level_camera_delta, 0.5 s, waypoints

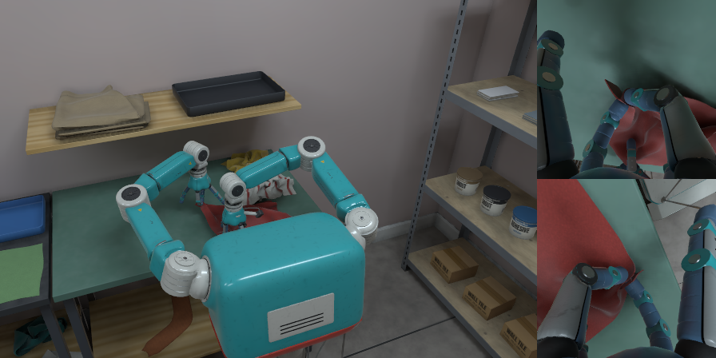R -113 1040 1212, 0 100 0, -78 0 -62, 0, tips 0 -8 120, 80 0 120, 0 6 119, -76 0 121. L -246 1001 1361, 1 100 0, 9 -1 100, 0, tips 0 6 120, 75 0 122, 0 -7 120, -85 0 118. Base. Camera 1858, 0 55 83, 100 0 0

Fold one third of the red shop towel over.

R515452501502477499499t500510494i504500497m500486491r501500500 L485458463505496500500t500489493i500500500m500517489r500500500 B500500500
